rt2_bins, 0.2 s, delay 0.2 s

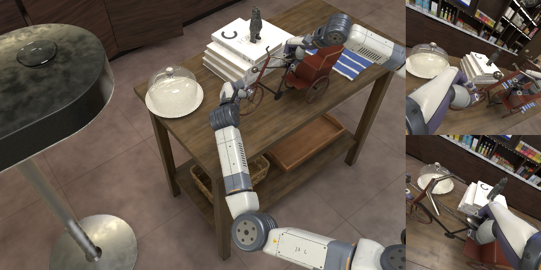R 749 -123 205, 6 25 -97, 100 -2 5, 0, tips 17 35 124, 24 53 126, 5 45 120, -12 48 122, -28 50 110. L 746 63 203, 1 -89 -45, -100 -1 0, 0, tips 15 -37 124, 17 -55 127, 7 -44 64, -10 -42 58, -22 -41 52. Base. Camera 68 659 1064, 55 -33 -77, -58 -81 -7

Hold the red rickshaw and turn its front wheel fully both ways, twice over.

0 128 128 128 128 128 128 255 128 128 128 128 128 128 128 128 129 128 128 128 128 128 128 128 127 128 128 128 128 254 128 133 129 128 122 130 128 128 128 128 128 128 128 129 129 128 128 128
